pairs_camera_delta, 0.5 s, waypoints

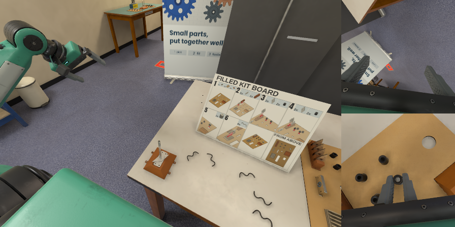R 752 224 577, 44 41 80, 55 58 -60, 18. L -317 -171 591, 33 15 93, -83 51 21, 110. Base. Camera 1384, 0 -72 -70

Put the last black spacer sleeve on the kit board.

R: position x=-1 y=+6 z=+5 grip=-18 | L: position x=+0 y=+0 z=+0 | base forward=+0 left=+0 turn_left=+0.0
